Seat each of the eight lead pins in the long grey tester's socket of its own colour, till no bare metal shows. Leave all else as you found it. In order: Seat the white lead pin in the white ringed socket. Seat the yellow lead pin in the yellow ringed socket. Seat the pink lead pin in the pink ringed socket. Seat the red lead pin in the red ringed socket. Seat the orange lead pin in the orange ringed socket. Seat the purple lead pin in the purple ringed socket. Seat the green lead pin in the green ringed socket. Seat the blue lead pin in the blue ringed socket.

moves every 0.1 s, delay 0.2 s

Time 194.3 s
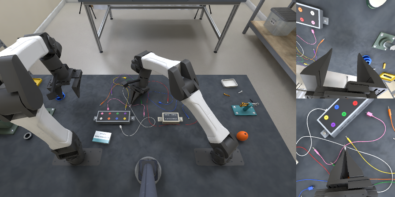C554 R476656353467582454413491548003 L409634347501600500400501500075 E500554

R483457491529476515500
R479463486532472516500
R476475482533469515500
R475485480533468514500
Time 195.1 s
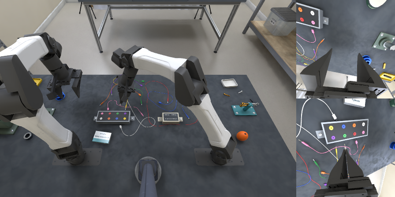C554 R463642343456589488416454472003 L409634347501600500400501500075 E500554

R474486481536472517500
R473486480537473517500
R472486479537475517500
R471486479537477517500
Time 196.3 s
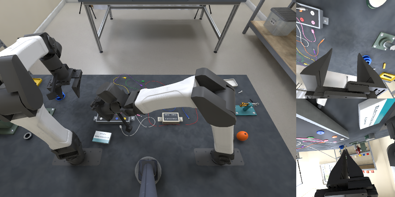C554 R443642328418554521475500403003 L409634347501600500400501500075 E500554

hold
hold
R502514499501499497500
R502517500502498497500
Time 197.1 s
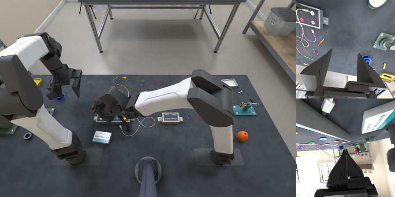C554 R443645328418553521477503403003 L409634347501600500400501500075 E500554

R503518498500499496500
R502519500
R501519501
R501519500
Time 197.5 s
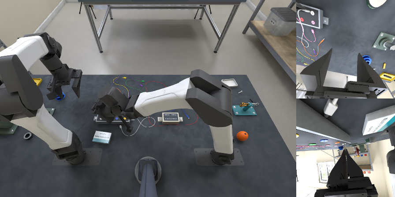C554 R442645329418553521478504403003 L409634347501600500400501500075 E500554

R501519499500499496500
hold
hold
R504519498
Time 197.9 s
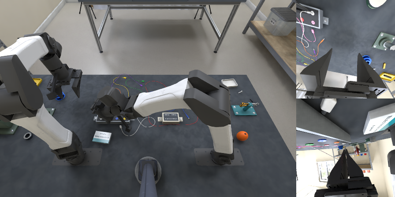C554 R441645329417551521478505403003 L409634347501600500400501500075 E500554

hold
R505519499
R506518499499500495500
R509513498498502496500
R513508497497503496500
R515507497496504496500
R514509495
R511517495496501494500
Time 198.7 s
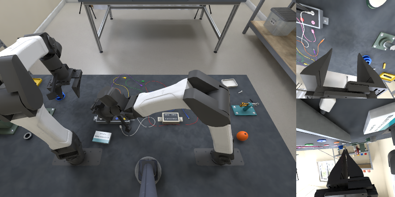C554 R442645329417551522476504403003 L409634347501600500400501500075 E500554

R509525495496500492500
R508527494496499491500
R508528496
R507527495
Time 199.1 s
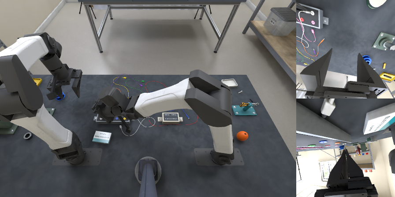C554 R442645329417551523475502403003 L409634347501600500400501500075 E500554

R506526494497499492500
hold
hold
hold
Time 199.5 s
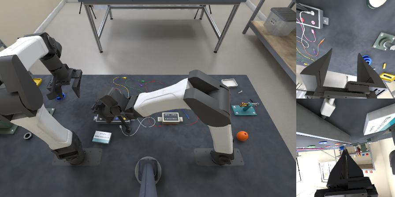C554 R442646329418553522475502403003 L409634347501600500400501500075 E500554

R513534495496500491500
R519544494496500488500
R525555490495500485500
R532567487493500481500
R540577486492500477500
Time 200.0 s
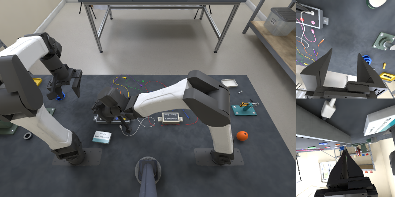C554 R442647329418553523475502403003 L409634347501600500400501500075 E500554

R547585485491500473500
R548583485
R548583484491500472500
hold
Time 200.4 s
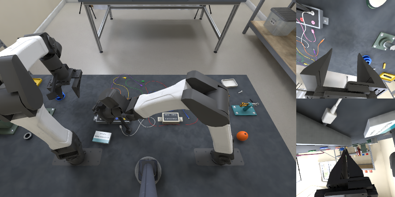C554 R442648329418552522475502403003 L409634347501600500400501500075 E500554

hold
R523542490495500486510
R503507495499500497500
R498496497500500501500
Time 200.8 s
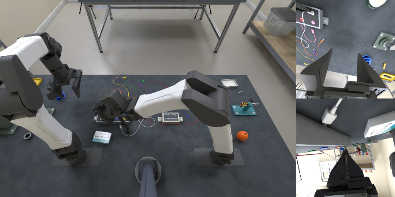C554 R442648329418552523475502403005 L409634347501600500400501500075 E500554

R497495497
hold
hold
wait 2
R499483497499500502500
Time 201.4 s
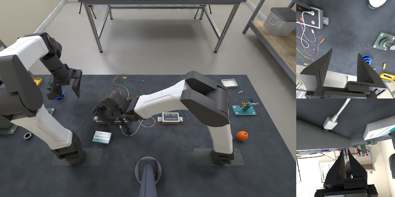C554 R442649328418552523475502403013 L409634347501600500400501500075 E500554

R501470497497501502500
R505457500492503500500
R508451504486506497500
R512465511476512493500
R518485519468518488507
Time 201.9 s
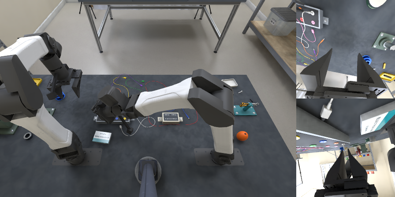C554 R444641328420557520472495404013 L409634347501600500400501500075 E500554

R523498523463522486500
R524507523461524485500
R525513520460525485500
R526515517461527485500
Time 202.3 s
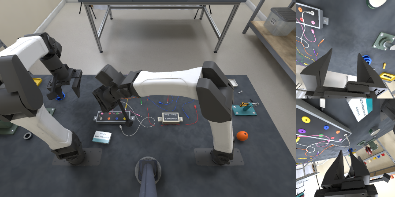C554 R451637335433573511450466421020 L409634347501600500400501500075 E500554

R524512517462528485500
R522509517463529486500
R520505519464530486500
R520505520464530486500
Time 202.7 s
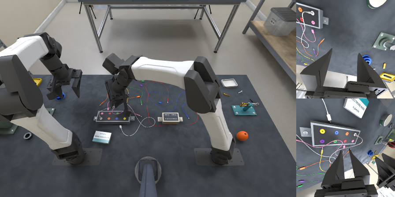C554 R459641340448585495423450460020 L409634347501600500400501500075 E500554

R520506521464531485500
R519508521465531485500
R517510519468529486500
R515511516471527487500
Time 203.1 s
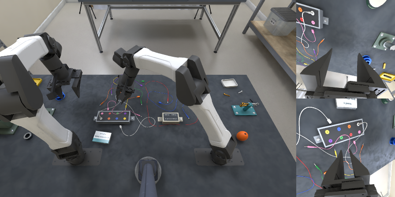C554 R466642347457587476410458510020 L409634347501600500400501500075 E500554

R513515510476522488500
R510518505480517490500
R505517503486512494500
R501513504492508497500
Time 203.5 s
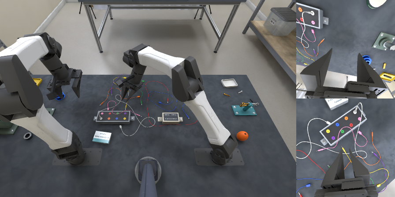C554 R470646350461584462412479543020 L409634347501600500400501500075 E500554

hold
hold
R501509499
hold
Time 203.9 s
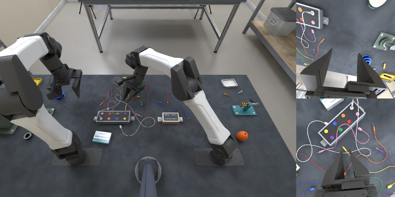C554 R470647351460583461415482549020 L409634347501600500400501500075 E500554

hold
R498508496496500498500
R496510492494500497500
R495516492493500496500
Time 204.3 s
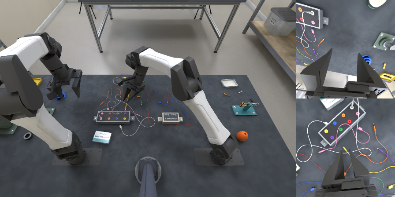C554 R470648350461583460414483549020 L409634347501600500400501500075 E500554

R494520491494499495500
R493521492
R493519494497499498500
R494516497
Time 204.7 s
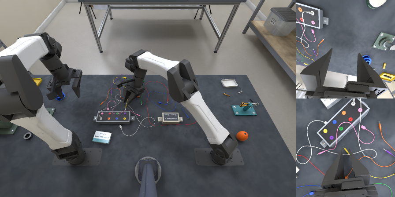C554 R469653348466582455414491549020 L409634347501600500400501500075 E500554

R496515499498500499500
R499518499499500497500
R502521499499500496490
R503523499500499495490
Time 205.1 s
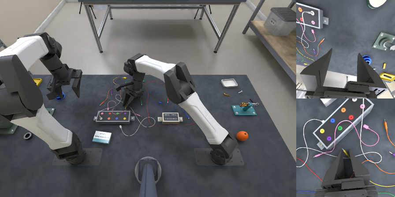C554 R469657348467582453413493549020 L409634347501600500400501500075 E500554

R503524500500499495493
R503524500500499495495
hold
R503524500
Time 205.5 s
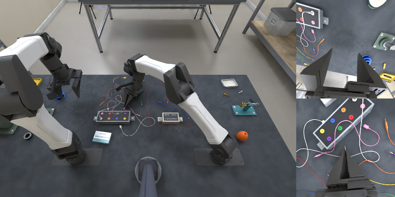C554 R469657348467582453413493549004 L409634347501600500400501500075 E500554

hold
hold
hold
R501512499500500498512
R499502498500500500500
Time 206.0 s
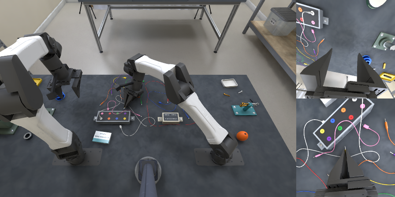C554 R469657348467582453413493549004 L409634347501600500400501500075 E500554

R499501498
R499501499
hold
hold
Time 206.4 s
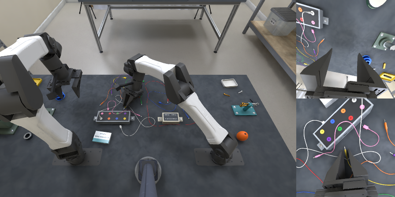C554 R468657348466581452413493549016 L409634347501600500400501500075 E500554

hold
hold
R500497503502501500500
R501493506502503500500
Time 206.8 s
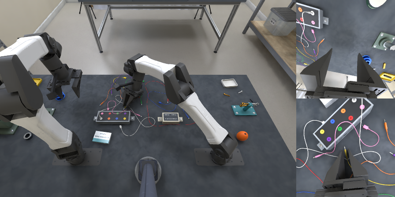C554 R468657348467581452413493549016 L409634347501600500400501500075 E500554

R502494507503503500500
R504497506
R505505505501502498500
R506514505499502496500
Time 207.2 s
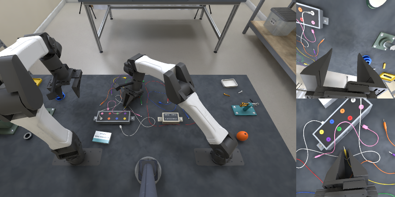C554 R469656348466582453414493551016 L409634347501600500400501500075 E500554

R509519505500501494500
R511525506501501493492
R512527506501501493492
R512528506501500492494
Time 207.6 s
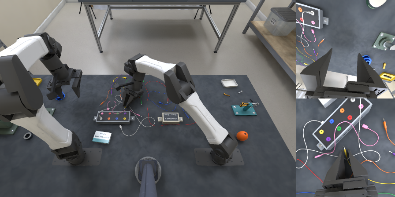C554 R469657349466582453414494551016 L409634347501600500400501500075 E500554

R512529504501500492500
hold
hold
hold
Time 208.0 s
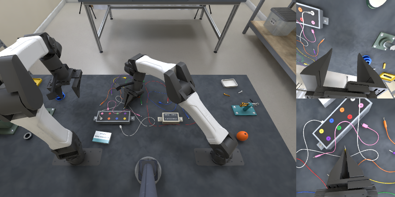C554 R469657349466582453414494551004 L409634347501600500400501500075 E500554

hold
hold
hold
R507503501504498498500
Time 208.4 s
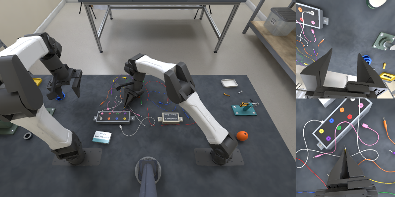C554 R469657349466582453414494551004 L409634347501600500400501500075 E500554

R502480498507495503500
R502466497514489508500
R502458497522484512500
R500460493529477516500
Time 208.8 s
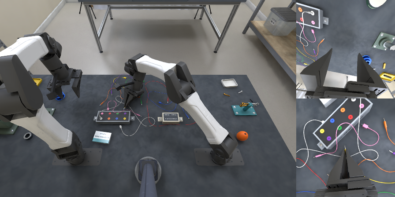C554 R469655348465582454413491549004 L409634347501600500400501500075 E500554

R498466487533472518500
R500478484534470517500
R502488483534470515500
R503494484534471514500
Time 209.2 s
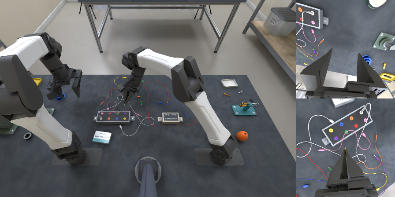C554 R470644346460587471408464518004 L409634347501600500400501500075 E500554

R502495486535472514500
R501494486536472514500
R500492486537472514500
R499492485538473514500
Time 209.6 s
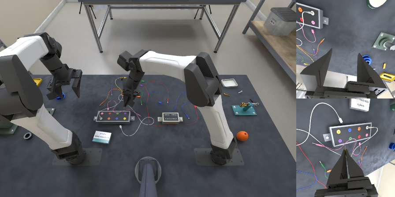C554 R470643341452587491417452471004 L409634347501600500400501500075 E500554

R500491485538475514500
R500491484539476514500
R500491483539478513500
R501495483537481512500
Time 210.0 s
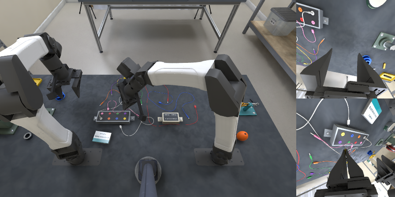C554 R470641336438578511440462429004 L409634347501600500400501500075 E500554

R502499485533484511500
R503504489526488509500
R502507492520491507500
R502511494513494504500
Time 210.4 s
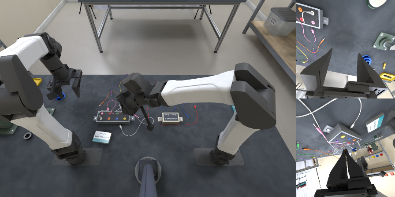C554 R470641331425561525462490408004 L409634347501600500400501500075 E500554

R502513494508496501500
R502509496
hold
hold
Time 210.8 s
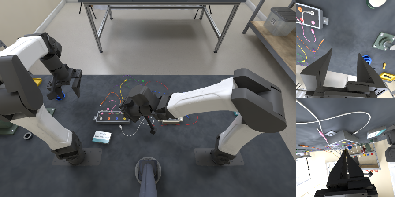C554 R471645329421555528468502405004 L409634347501600500400501500075 E500554

hold
R502508498500499498500
R503512498
R504516497500499497500
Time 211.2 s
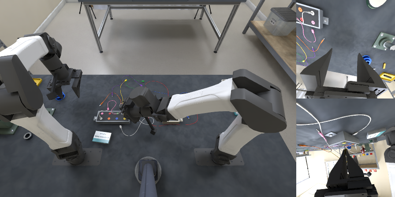C554 R471645329421554528468502405004 L409634347501600500400501500075 E500554

R505518497499499496500
R502514498499500497500
R500513498498501497500
R500513499
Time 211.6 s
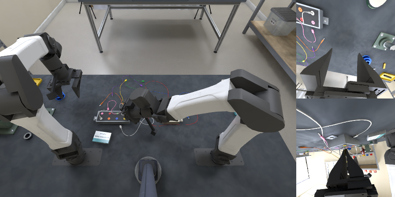C554 R471647329421555528468502405004 L409634347501600500400501500075 E500554

hold
R501513498498500497500
R502512498
hold
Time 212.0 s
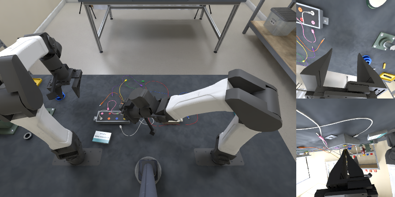C554 R470647329421554528468502405004 L409634347501600500400501500075 E500554

R502511497
hold
hold
R511522494498500494500
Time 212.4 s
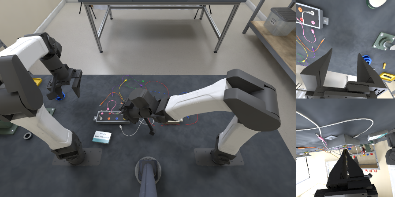C554 R470647329421554528468502405004 L409634347501600500400501500075 E500554

R518534491497499491500
R526544488496499487500
R533554485494499482500
R541563483492500478500
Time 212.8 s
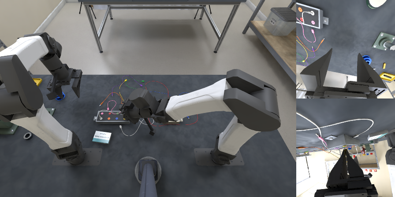C554 R470648329420553528468502405004 L409634347501600500400501500075 E500554

R547570480490500474500
R549571480
hold
hold
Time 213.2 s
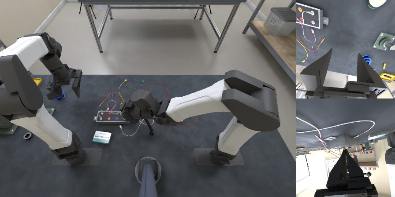C554 R470648329419551529468502405004 L409634347501600500400501500075 E500554

R529541488494499483500
R513518494498499493500
R515524491498499492500
R522537489496499487500
R531551485493499481500
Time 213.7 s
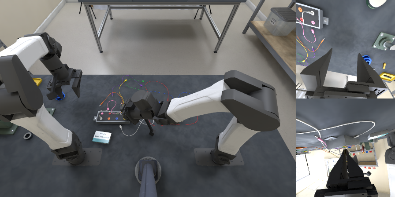C554 R470648329418549529468503405004 L409634347501600500400501500075 E500554

R540564482491499476500
R549574479489499471500
R556582477488499467500
R558583476
R558581476488500467500
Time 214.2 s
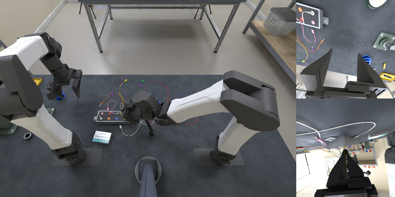C554 R470649329417548529468503405004 L409634347501600500400501500075 E500554

R557577477488500468500
hold
hold
R527538487494500484508
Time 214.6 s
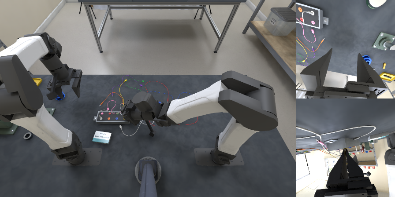C554 R470650329418549529468503405004 L409634347501600500400501500075 E500554

R503504494499500497500
R499498498500500499500
R499498498499500499500
R499499497499500499500
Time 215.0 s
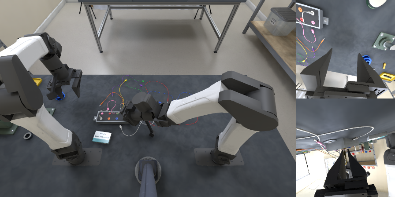C554 R469649328417548529468503405012 L409634347501600500400501500075 E500554

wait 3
R498490499502498498500
R498483500504497497500
R498481500504497497500
R499484501504498498500
